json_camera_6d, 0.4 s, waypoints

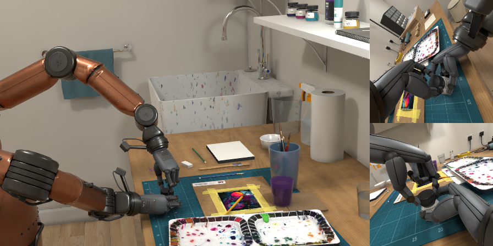R -47 218 1511, 38 10 92, 92 5 -39, 32, tips 13 15 104, 20 58 105, 6 62 105, -8 36 47. L -52 190 1496, 5 96 28, -57 -21 79, 18, tips 13 -17 104, 13 -60 105, 6 -37 58, -8 -34 52. Camera 656, -6 -96 -28
{"right": {"position": [-0.047, 0.218, 1.511], "rotation": [0.085, -0.994, 0.071, 0.920, 0.051, -0.388], "gripper": 0.032, "thumb": [0.013, 0.015, 0.104], "index": [0.020, 0.058, 0.105], "middle": [0.006, 0.062, 0.105], "ring": [-0.008, 0.036, 0.047]}, "left": {"position": [-0.052, 0.190, 1.496], "rotation": [-0.820, 0.199, -0.537, -0.571, -0.207, 0.795], "gripper": 0.018, "thumb": [0.013, -0.017, 0.104], "index": [0.013, -0.060, 0.105], "middle": [0.006, -0.037, 0.058], "ring": [-0.008, -0.034, 0.052]}}

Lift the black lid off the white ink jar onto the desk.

{"right": {"position": [-0.047, 0.219, 1.511], "rotation": [0.085, -0.994, 0.070, 0.920, 0.051, -0.388], "gripper": 0.017, "thumb": [0.014, 0.031, 0.101], "index": [0.019, 0.052, 0.104], "middle": [0.005, 0.053, 0.103], "ring": [-0.008, 0.036, 0.047]}, "left": {"position": [-0.053, 0.190, 1.497], "rotation": [-0.313, 0.289, -0.905, -0.949, -0.050, 0.312], "gripper": 0.003, "thumb": [0.015, -0.040, 0.098], "index": [0.015, -0.037, 0.098], "middle": [0.006, -0.037, 0.055], "ring": [-0.008, -0.034, 0.048]}}
